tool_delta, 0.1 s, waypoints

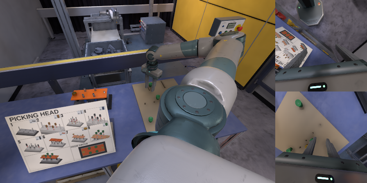R 86 606 647, 0 100 0, -74 0 68, 44. L -466 355 -15, 0 100 0, -46 0 -89, 128. Base. Head -62 45. Camera 722, 0 70 71, 100 0 0

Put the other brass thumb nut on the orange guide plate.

R436442517501500468500 L499500501500500500500 B500500501 E503500
